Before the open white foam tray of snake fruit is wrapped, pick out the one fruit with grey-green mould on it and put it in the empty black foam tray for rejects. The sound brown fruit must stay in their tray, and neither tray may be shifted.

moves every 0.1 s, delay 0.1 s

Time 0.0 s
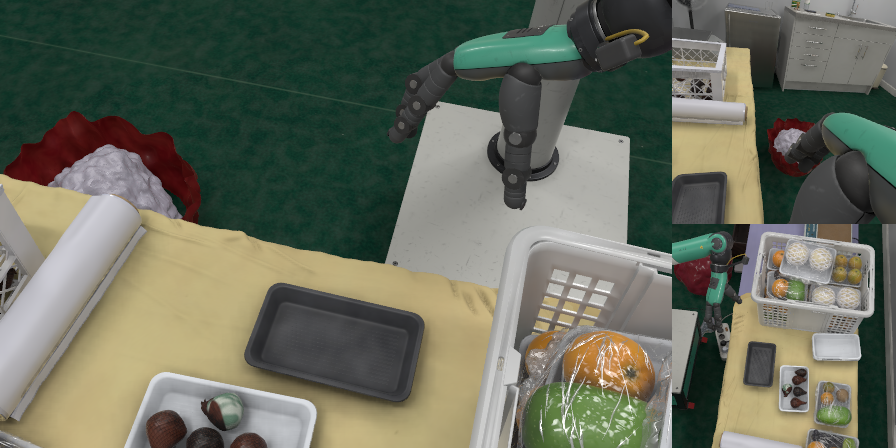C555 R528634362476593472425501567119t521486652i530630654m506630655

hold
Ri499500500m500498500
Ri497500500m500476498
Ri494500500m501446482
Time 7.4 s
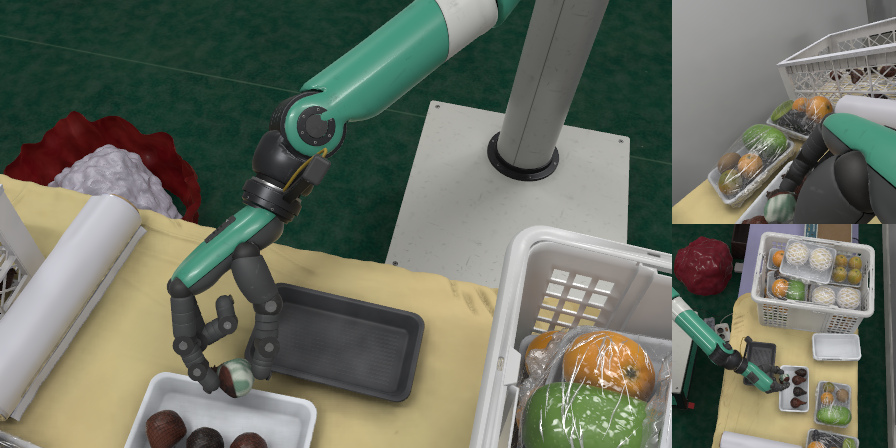C555 R470667319518563424403500477018t522531653i523584655m509556580

R533498521502500501500
R539501526502500501500t501506499i501495499
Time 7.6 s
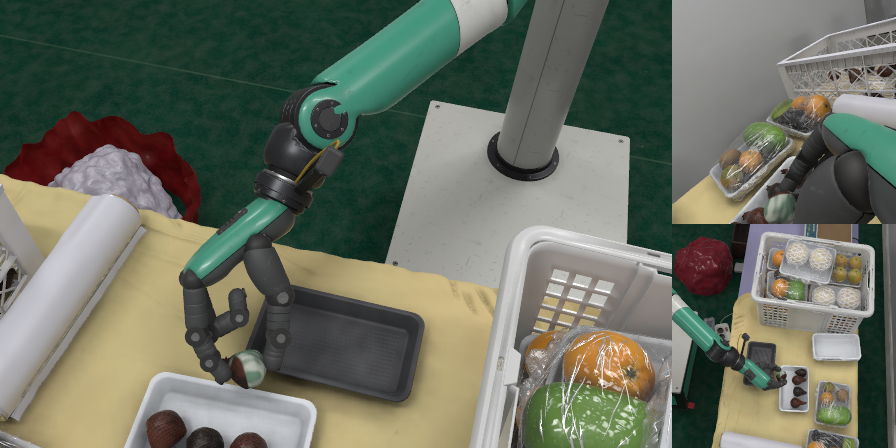C555 R475666322518563425403500477018t522531653i523584655m509555582

R541507527502499500500i501494499m500500499
R539514525502499500500t501507499i501493499m500501497
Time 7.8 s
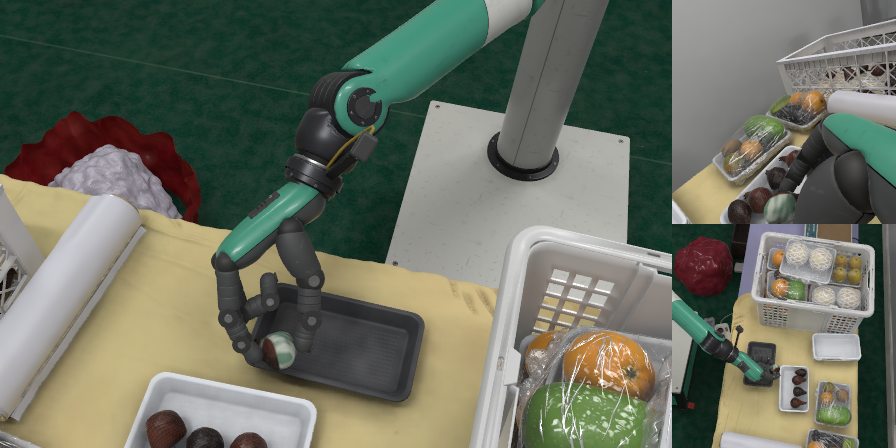C555 R481666326517565426403500477018t522531653i523584655m509555583

R530520518t501508498i501492498
R519524512501500500500t501509498i501491498m500501498
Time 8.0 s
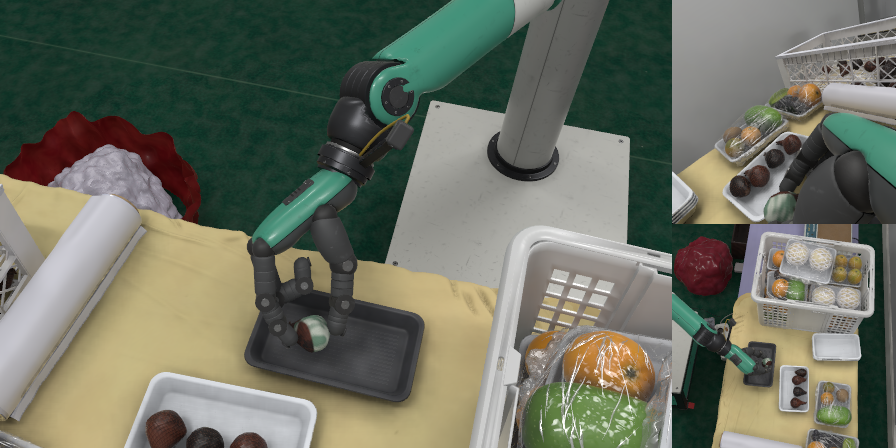C555 R492669333517566427403500477018t523531653i523584655m509555582

R509523506t501508498i501493498m500500498
R505520503t500505499i500496499m500500499
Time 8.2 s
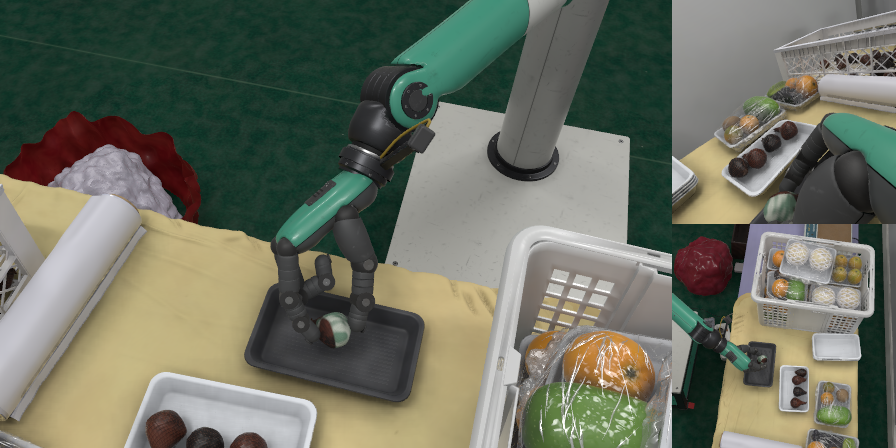C555 R496674336517567428403500477018t523532653i523583655m509556580

R501514501t500504500i500497500m500500501
R500510500t500503500m500499503
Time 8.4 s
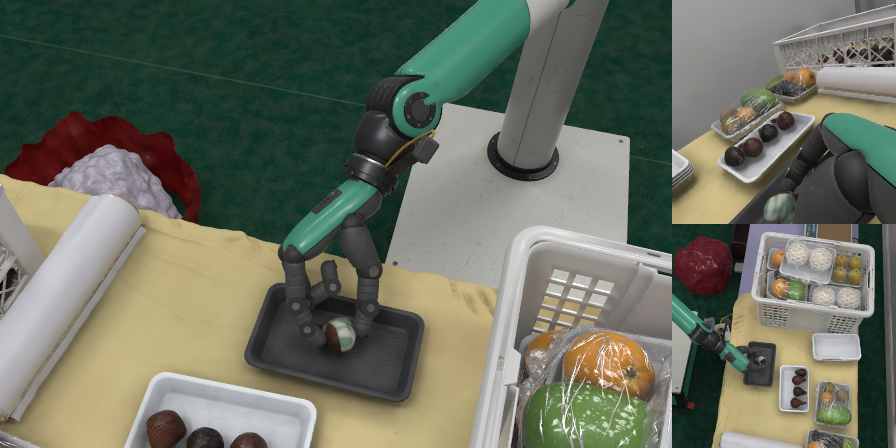C555 R497679337517567428403500477018t523532653i523584655m509556579

R500506500i500496499m500499503
Rm500500503
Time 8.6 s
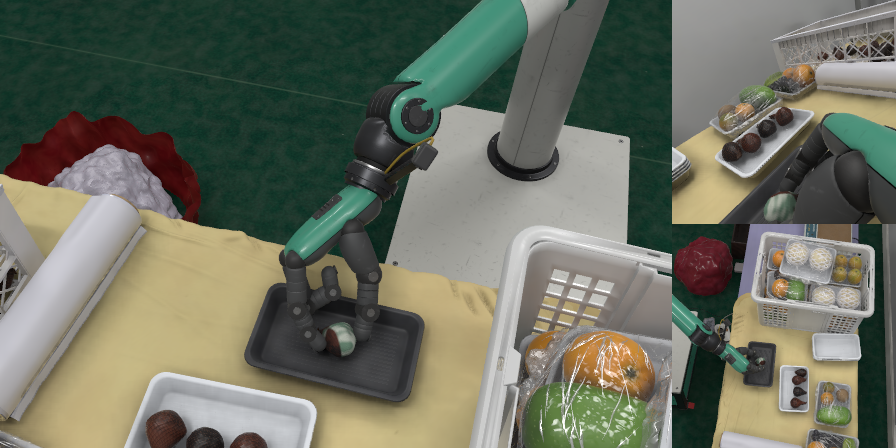C555 R497681337517567428403500477018t523531653i523584655m509555581

R500500500501500500500
hold
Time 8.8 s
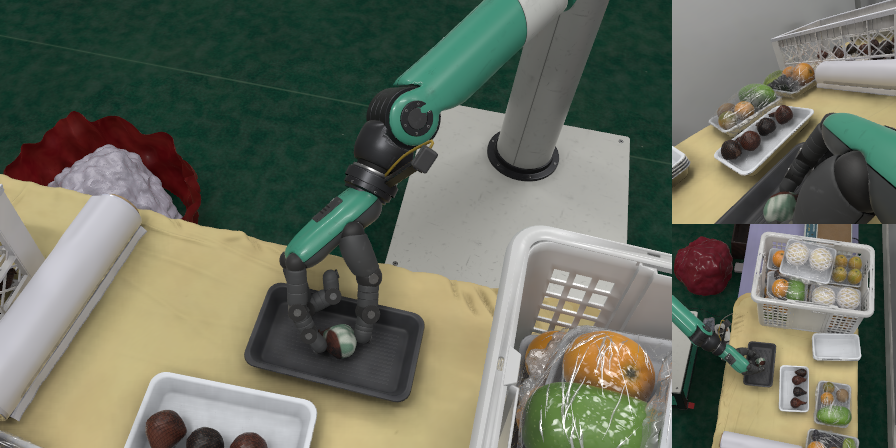C555 R497682337517567428403500477018t523531653i523584655m509555582

hold
hold
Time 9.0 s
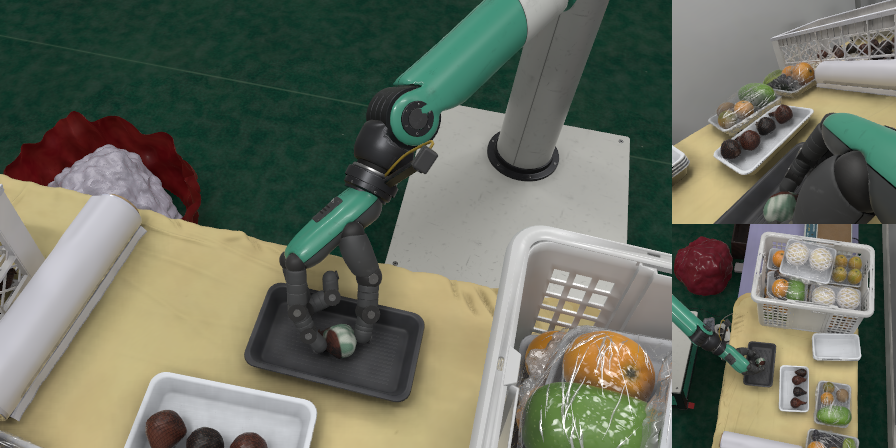C555 R497682337517567428403500477018t523531653i523584655m509555583

Rt500502500i500499500
Rt500499500i500501500
Rt500499500i500501500
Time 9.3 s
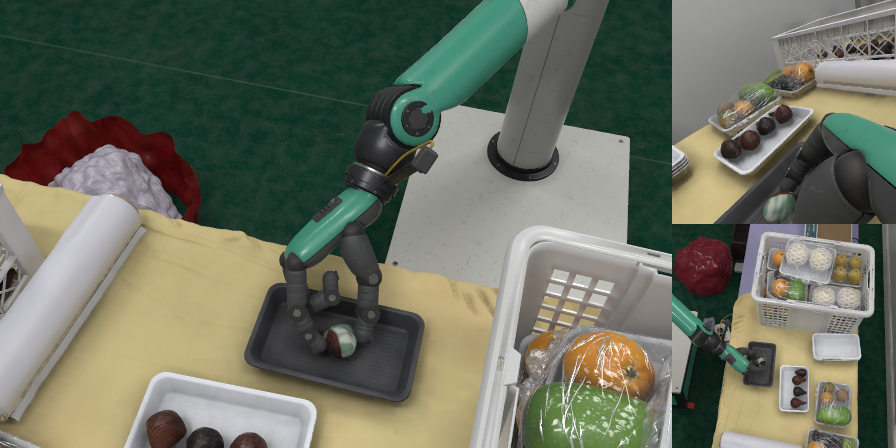C555 R497682337517568428403500477019t523531654i523584655m509555583

Rt500498500i500502500
Rt500498500i500502500
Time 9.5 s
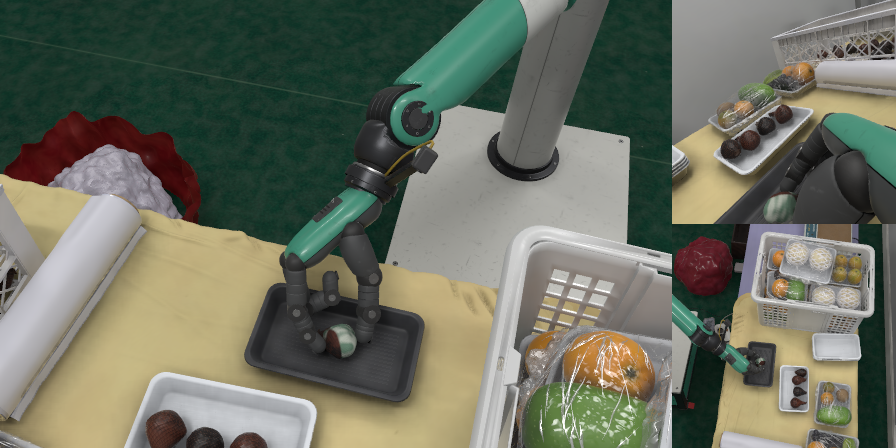C555 R497682337517568428403500477021t523530654i523585655m509555583

Rt500495500i499504500
Rt500491500i499509500m500499504
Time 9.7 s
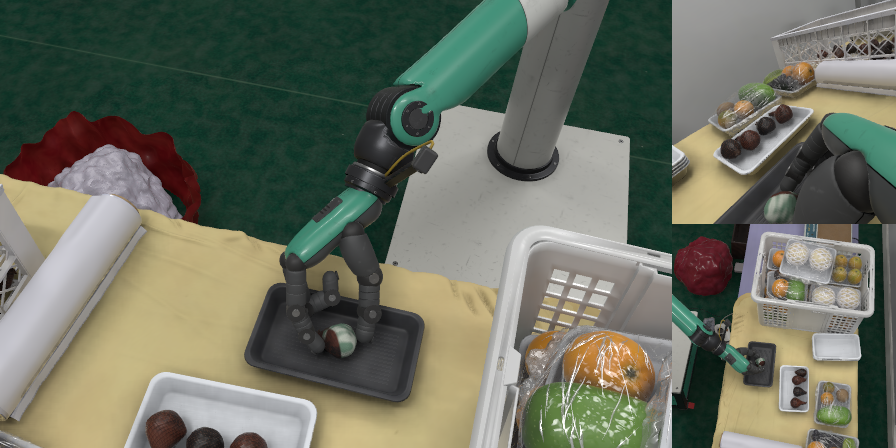C555 R497682337517568428403500477023t523528654i523587655m509555583

Rt499490500i499510500m500499506
Rm500500507
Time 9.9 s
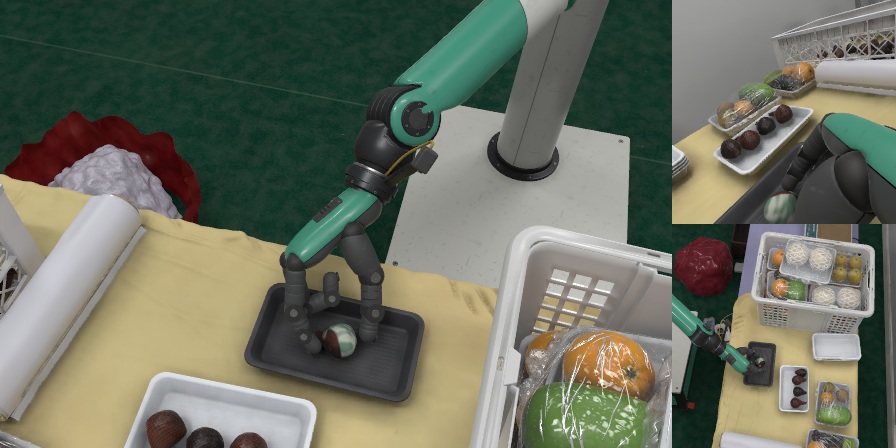C555 R497682337517568428403500477031t522523654i522593655m509554586

Rm500500505
hold
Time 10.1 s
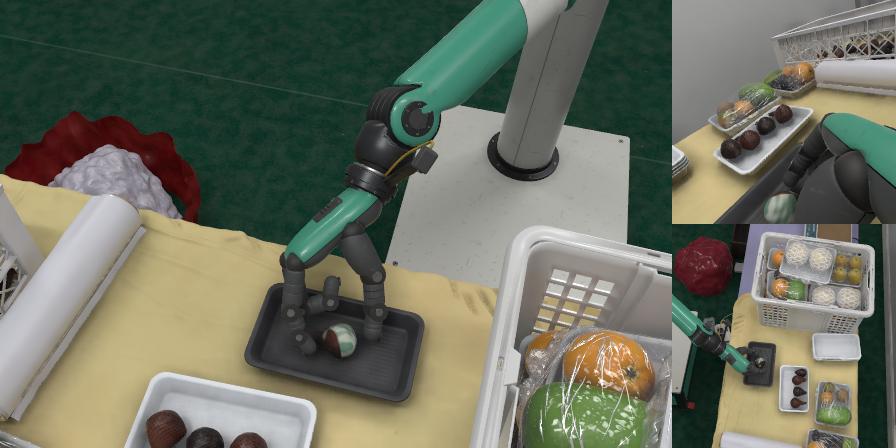C555 R497682337517568428403500477037t522518654i521597655m509554590

hold
Rm500500501
R500499500
R499491501
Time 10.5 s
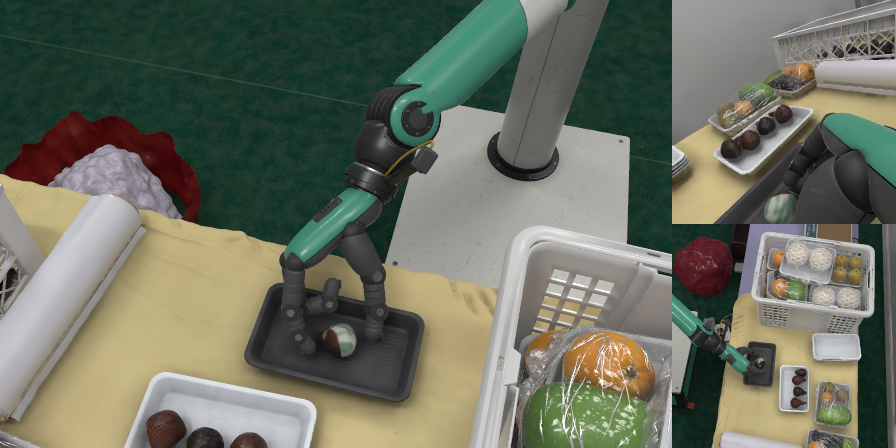C555 R497682337517568428403500477038t522518654i521597655m509554592

R499480503t500499500i500502500
R498469509t500497500i500504500
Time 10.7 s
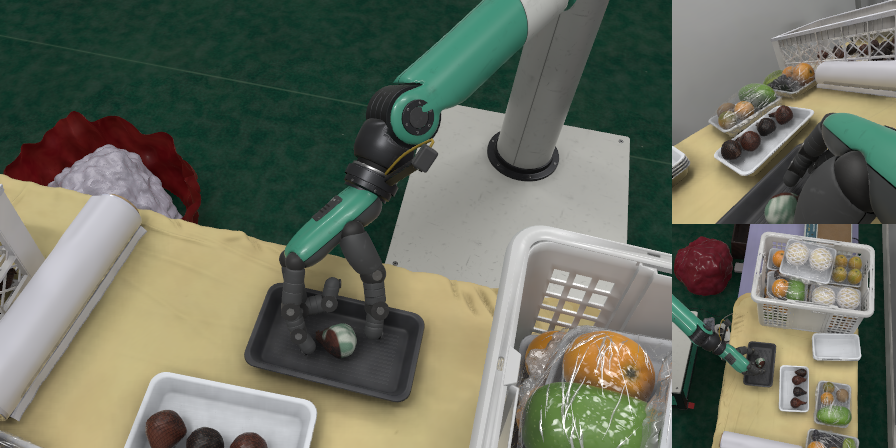C555 R497681337517568428403500477038t522517654i521597655m509554593

R497462515
R495459521
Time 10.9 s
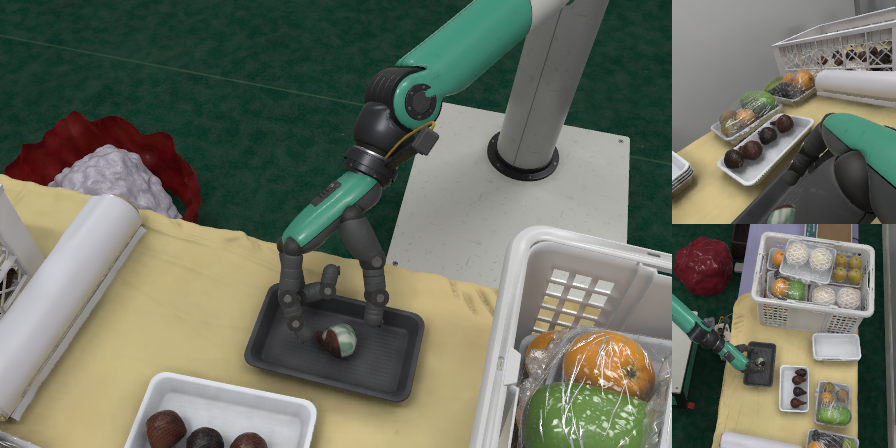C555 R497674339517568428403500477040t522516654i521599655m509554593

R494462526
R494469526
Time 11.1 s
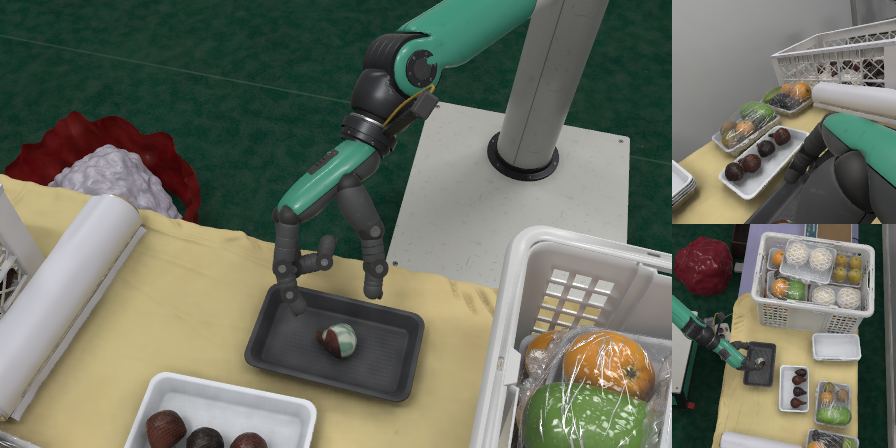C555 R496667342517568428403500477042t522515654i521601655m509554593

R494476522
R497486513
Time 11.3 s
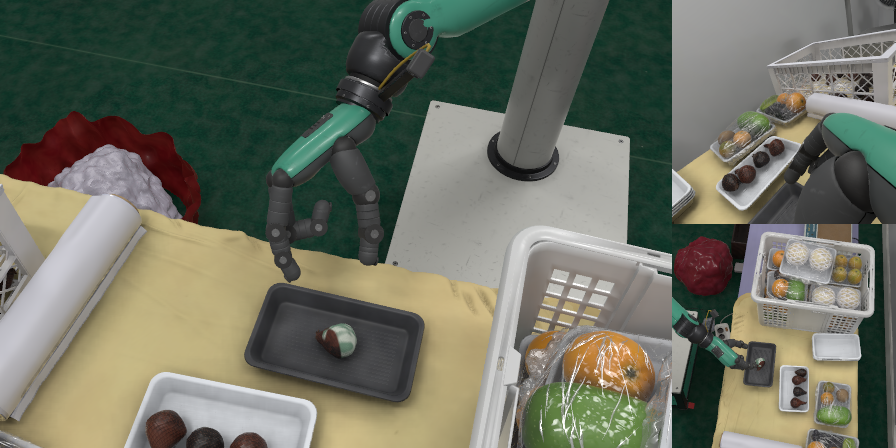C555 R494657349517568428403500477043t521515654i521601655m509554593

hold
hold
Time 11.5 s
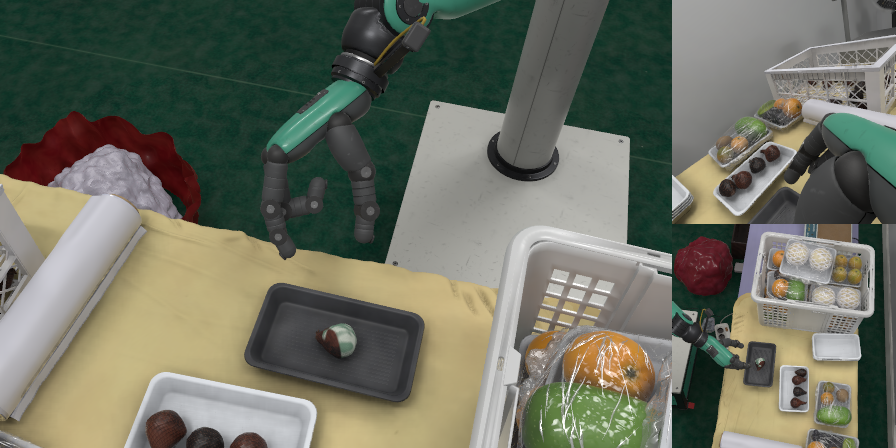C555 R494654353517568428403500477043t521515654i521601655m509554593

hold
hold
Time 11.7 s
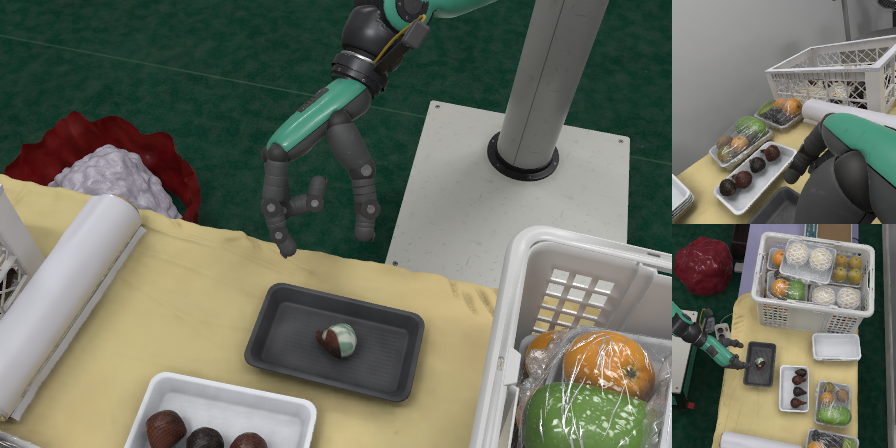C555 R494654353517568428403500477043t521515654i521601655m509554593

hold
hold
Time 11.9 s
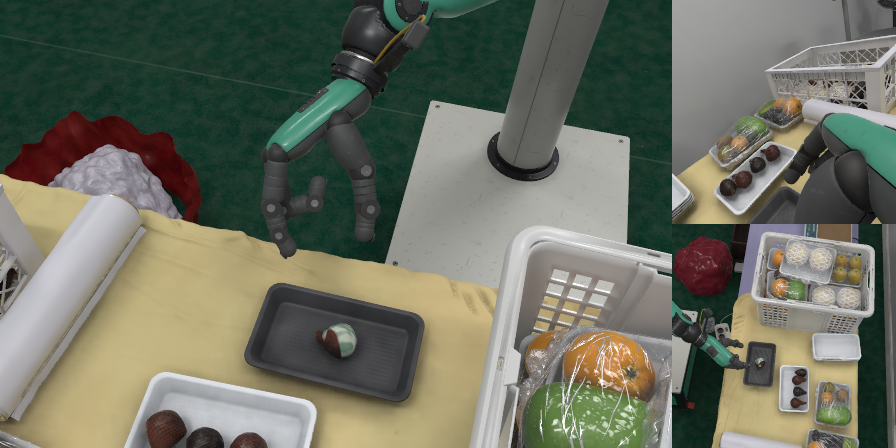C555 R494654353517568428403500477043t521515654i521601655m509554593

hold
hold
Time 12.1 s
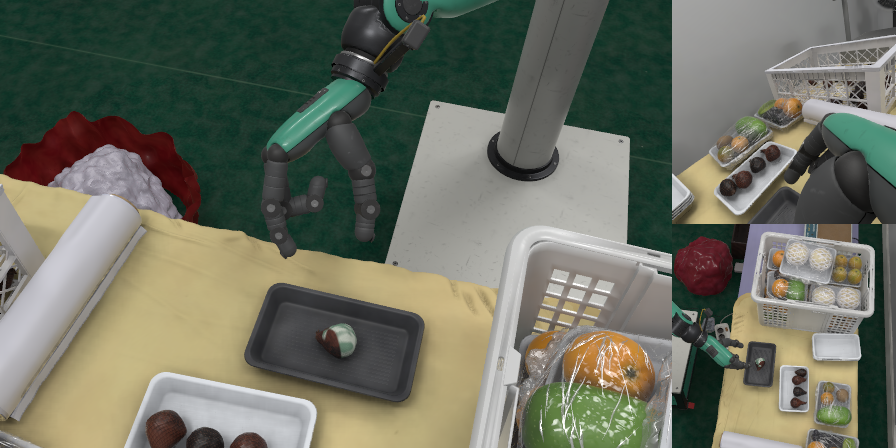C555 R494654353517568428403500477043t521515654i521601655m509554593

hold
hold
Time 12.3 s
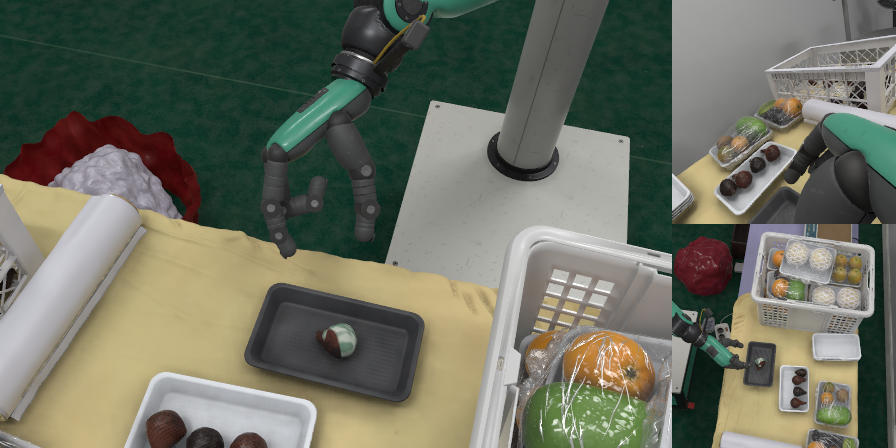C555 R494654353517568428403500477043t521515654i521601655m509554593

done
